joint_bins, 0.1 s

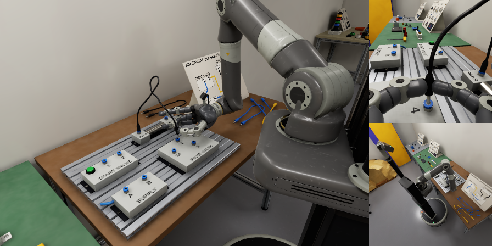R joints 40 58 -11 119 43 110 -124, 475 -97 107, 56 81 -17, 82 -57 0, 5, tips 0 -17 158, 30 100 175, 0 12 160, -30 96 176. Torso joints 780. Base. Camera 137 617 590, 34 -80 -50, -92 -39 -1

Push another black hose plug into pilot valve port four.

128 130 128 127 129 128 128 0 128 127 128 128 128 128 128 129 129 128 128 128 128 128 128 128
